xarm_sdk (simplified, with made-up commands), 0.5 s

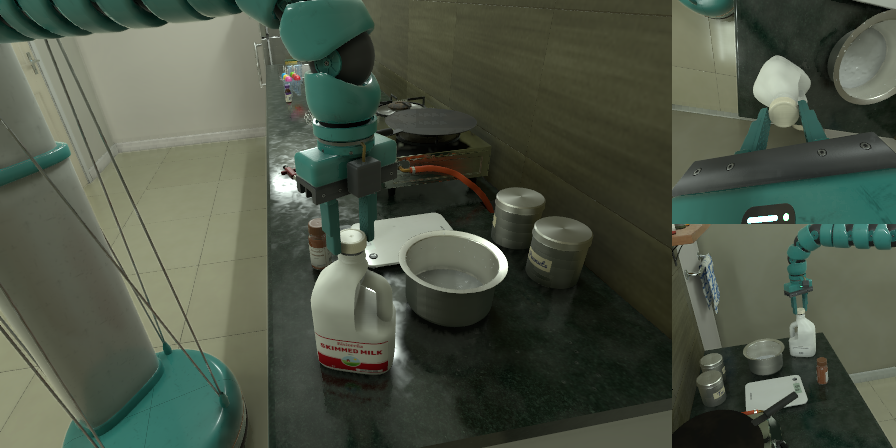R 751 -37 210, 0 0 -100, 55 83 0, 40. Camera 928 -419 485, -39 76 -52, 91 42 -7
arm.set_servo_cartesian([751.0, -36.7, 210.4, -179.7, 0.0, 146.5])
arm.set_gripper_position(306)

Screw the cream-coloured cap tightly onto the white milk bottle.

arm.set_servo_cartesian([751.6, -36.6, 208.4, -179.9, 0.2, 146.5])
arm.set_gripper_position(287)
